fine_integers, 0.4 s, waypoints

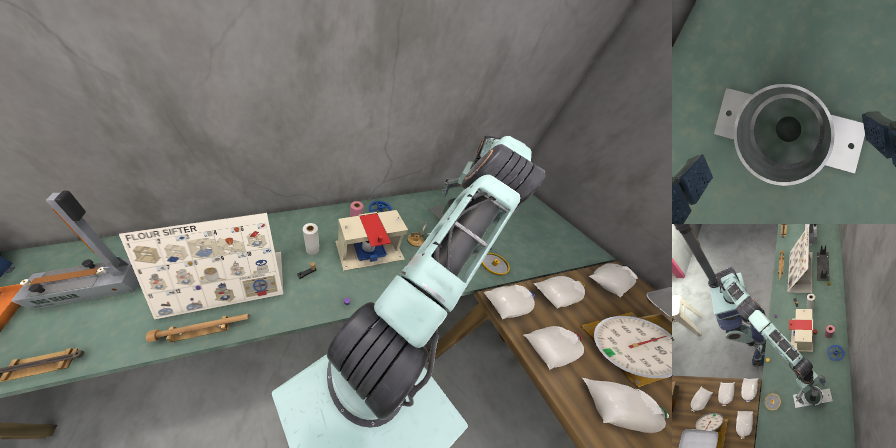R 306 -706 131, 12 -28 -95, -92 -39 0, 137. Base. Camera -12 94 728, 59 -36 -73, -52 -85 0
30619,-70588,13091,24507,-16329,3830,13745,0,0,0

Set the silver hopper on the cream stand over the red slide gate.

31016,-71182,9123,24624,-16188,3837,13747,1,1,0
